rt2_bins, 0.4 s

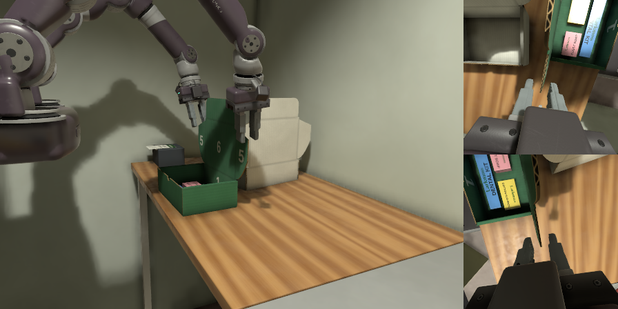R 527 -171 206, 14 23 -96, 99 0 14, 28. L 528 160 205, 12 -23 -97, -99 0 -13, 27. Base. Camera 124 -873 323, 45 87 -20, 89 -45 1

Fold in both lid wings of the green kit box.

0 122 133 114 133 135 93 192 121 123 115 121 135 164 194 128 128 128
